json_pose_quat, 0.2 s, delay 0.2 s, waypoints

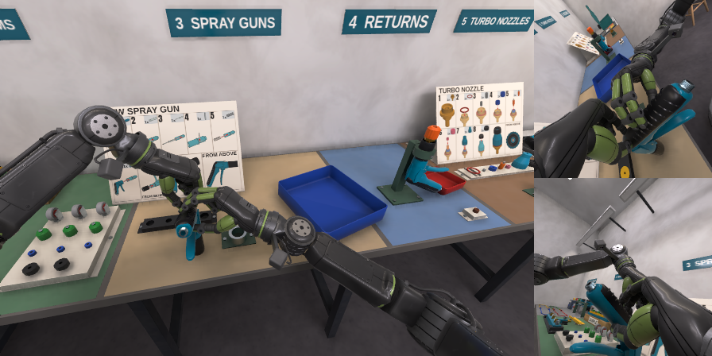R 477 69 940, 17 93 -33, 42 23 88, 25, tips 16 25 124, 23 66 125, 5 65 125, -10 43 56, -22 42 51. L 529 79 931, 1 0 -100, -16 99 0, 2, tips 15 -34 124, 16 -59 125, 6 -44 74, -10 -40 66, -21 -39 59. Base. Head -11 35. Camera 108 -17 1285, 80 -16 -58, -20 -98 0
{"right": {"position": [0.477, 0.069, 0.940], "rotation": [0.058, -0.228, -0.783, -0.576], "gripper": 0.025, "thumb": [0.016, 0.025, 0.124], "index": [0.023, 0.066, 0.125], "middle": [0.005, 0.065, 0.125], "ring": [-0.010, 0.043, 0.056], "little": [-0.022, 0.042, 0.051]}, "left": {"position": [0.529, 0.079, 0.931], "rotation": [0.007, -0.082, 0.997, 0.002], "gripper": 0.002, "thumb": [0.015, -0.034, 0.124], "index": [0.016, -0.059, 0.125], "middle": [0.006, -0.044, 0.074], "ring": [-0.010, -0.040, 0.066], "little": [-0.021, -0.039, 0.059]}, "base": [0.000, 0.000, 0.000], "head": [-0.199, 0.620]}

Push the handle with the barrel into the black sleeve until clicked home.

{"right": {"position": [0.477, 0.069, 0.936], "rotation": [0.056, -0.227, -0.783, -0.576], "gripper": 0.011, "thumb": [0.017, 0.061, 0.110], "index": [0.021, 0.047, 0.118], "middle": [0.006, 0.049, 0.118], "little": [-0.021, 0.041, 0.052]}, "left": {"position": [0.529, 0.079, 0.921], "rotation": [0.007, -0.081, 0.997, 0.002], "gripper": 0.001, "thumb": [0.015, -0.035, 0.125], "index": [0.016, -0.058, 0.125], "middle": [0.006, -0.043, 0.074], "little": [-0.021, -0.039, 0.060]}, "base": [0.000, 0.001, -0.001], "head": [-0.185, 0.628]}
